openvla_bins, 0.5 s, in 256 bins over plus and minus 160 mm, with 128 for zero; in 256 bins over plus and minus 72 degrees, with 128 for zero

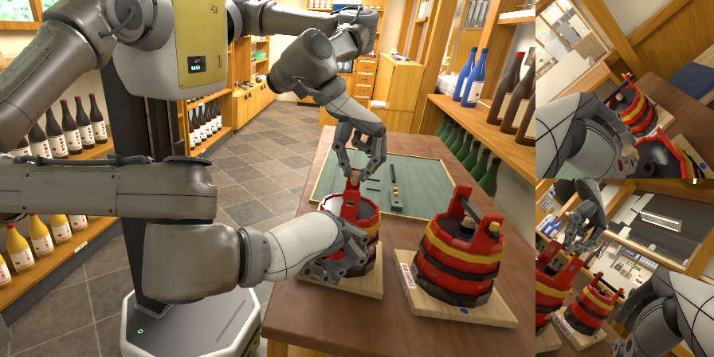R 106 125 442, 59 60 54, 73 -69 -3, 21, tips 16 32 134, 26 69 136, 7 69 136, -11 43 71. L 171 -14 608, 0 90 43, -95 -13 27, 10, tips 17 -38 133, 26 -65 135, 6 -63 134, -11 -47 60. Base. Camera 1267, 4 -90 -43

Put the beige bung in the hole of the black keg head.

128 128 128 128 128 128 51 128 128 128 128 128 128 128 128 128 128 128 128 127 148 138 128 128 128 0 128 128 128 128 129 127 128 128 128 128 128 128 128 128 128
